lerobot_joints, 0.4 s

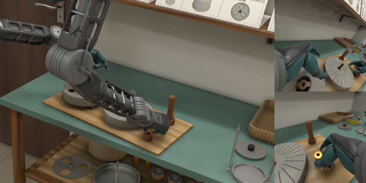R joints -34 -2 9 88 46 -6 4, 302 -278 32, 40 41 -82, 72 -69 0, 28, tips 15 17 124, 15 76 125, 6 44 74, -10 40 67. L joints -20 13 -19 97 64 -35 -9, 343 26 149, -13 -76 -64, -99 16 1, 45, tips 15 -5 125, 15 -88 126, 6 -44 74, -10 -40 66. Torso joints 628. Base. Camera -950 -1010 927, 74 49 -46, 58 -81 8
{"right_j1.pos": -34.5, "right_j2.pos": -2.3, "right_j3.pos": 9.3, "right_j4.pos": 87.7, "right_j5.pos": 46.3, "right_j6.pos": -5.5, "right_j7.pos": 4.4, "right_grip.pos": 29, "right_thumb_x.pos": 14.9, "right_thumb_y.pos": 16.9, "right_thumb_z.pos": 124.3, "right_index_x.pos": 15.3, "right_index_y.pos": 76.4, "right_index_z.pos": 125.4, "right_middle_x.pos": 6.0, "right_middle_y.pos": 43.8, "right_middle_z.pos": 74.1, "right_ring_x.pos": -9.8, "right_ring_y.pos": 40.3, "right_ring_z.pos": 66.6, "left_j1.pos": -20.2, "left_j2.pos": 12.9, "left_j3.pos": -18.7, "left_j4.pos": 96.7, "left_j5.pos": 63.7, "left_j6.pos": -34.5, "left_j7.pos": -9.1, "left_grip.pos": 47, "left_thumb_x.pos": 15.2, "left_thumb_y.pos": -5.4, "left_thumb_z.pos": 124.5, "left_index_x.pos": 15.4, "left_index_y.pos": -88.0, "left_index_z.pos": 125.7, "left_middle_x.pos": 6.0, "left_middle_y.pos": -43.8, "left_middle_z.pos": 74.3, "left_ring_x.pos": -10.1, "left_ring_y.pos": -40.2, "left_ring_z.pos": 66.3, "t1.pos": 628.3, "forward.pos": 0.0, "left.pos": 0.0, "turn_left.pos": 0.0}

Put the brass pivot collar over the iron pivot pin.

{"right_j1.pos": -33.4, "right_j2.pos": -2.0, "right_j3.pos": 8.6, "right_j4.pos": 85.8, "right_j5.pos": 46.1, "right_j6.pos": -4.4, "right_j7.pos": 4.7, "right_grip.pos": 27, "right_thumb_x.pos": 14.8, "right_thumb_y.pos": 19.5, "right_thumb_z.pos": 124.3, "right_index_x.pos": 15.3, "right_index_y.pos": 73.8, "right_index_z.pos": 125.4, "right_middle_x.pos": 6.0, "right_middle_y.pos": 43.8, "right_middle_z.pos": 73.5, "right_ring_x.pos": -9.8, "right_ring_y.pos": 40.3, "right_ring_z.pos": 66.7, "left_j1.pos": -20.1, "left_j2.pos": 12.9, "left_j3.pos": -18.7, "left_j4.pos": 96.6, "left_j5.pos": 63.9, "left_j6.pos": -34.5, "left_j7.pos": -9.3, "left_grip.pos": 47, "left_thumb_x.pos": 15.3, "left_thumb_y.pos": -5.4, "left_thumb_z.pos": 124.5, "left_index_x.pos": 15.4, "left_index_y.pos": -88.2, "left_index_z.pos": 125.7, "left_middle_x.pos": 6.0, "left_middle_y.pos": -43.8, "left_middle_z.pos": 74.4, "left_ring_x.pos": -10.1, "left_ring_y.pos": -40.2, "left_ring_z.pos": 66.4, "t1.pos": 628.9, "forward.pos": 0.0, "left.pos": 0.0, "turn_left.pos": 0.0}
